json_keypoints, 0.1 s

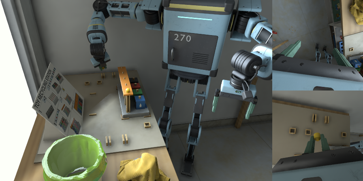R 162 -536 150, -52 -17 -84, -68 67 29, 21. L 535 227 269, 0 0 -100, 0 -100 0, 110. Base. Camera 1264 110 771, -79 -30 -54, -35 94 1
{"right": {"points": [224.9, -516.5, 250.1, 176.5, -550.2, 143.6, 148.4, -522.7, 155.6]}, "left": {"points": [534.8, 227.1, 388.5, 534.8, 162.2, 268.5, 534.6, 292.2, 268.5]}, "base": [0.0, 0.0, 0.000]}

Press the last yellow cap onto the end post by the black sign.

{"right": {"points": [226.5, -504.8, 259.0, 171.3, -527.6, 154.5, 155.5, -518.4, 162.7]}, "left": {"points": [534.7, 227.2, 388.9, 534.8, 162.2, 268.9, 534.6, 292.2, 268.9]}, "base": [0.1, 0.1, 0.000]}
